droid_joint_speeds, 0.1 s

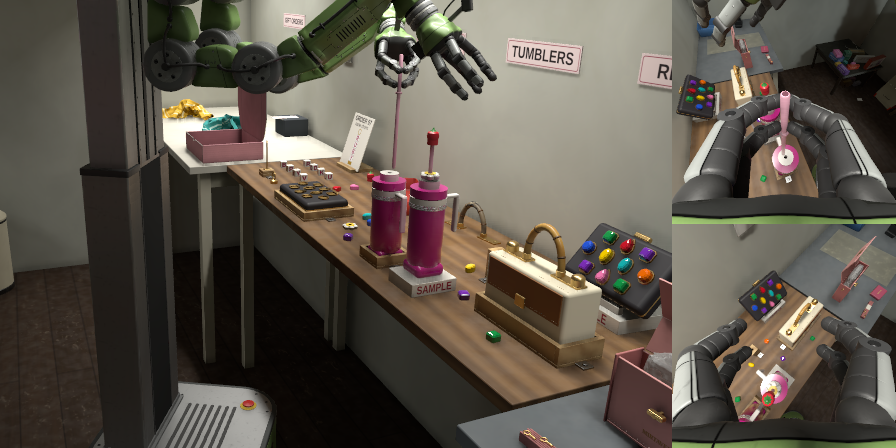R joints -1 -3 81 53 131 106 -108, 667 -248 441, 66 -24 -71, -34 -94 0, 82, tips 19 -49 147, 18 49 147, -18 49 147, -18 -49 147. L joints -6 -7 68 67 98 -119 80, 525 -58 429, 15 -86 -50, -99 -17 0, 0, tips 18 5 146, 18 -8 146, -18 -9 147, -18 11 147. Torso joints 831. Base. Camera 524 -1564 593, -8 94 -32, 99 9 3

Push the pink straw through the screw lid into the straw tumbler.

[0.00, 0.00, 0.00, 0.00, 0.00, 0.00, 0.00, 0.35, 0.000, 0.000, 0.000, 0.000, 0.000, 0.000, 0.000, 0.000, 0.000, 0.000, 0.000, 0.000, 0.04, -0.16, 0.04, 0.11, 0.04, -0.03, -0.01, 1.00, 0.000, 0.000, 0.000, 0.000, 0.000, 0.000, 0.000, 0.000, 0.000, 0.000, 0.000, 0.000, 0.000, 0.000, 0.000, 0.00]
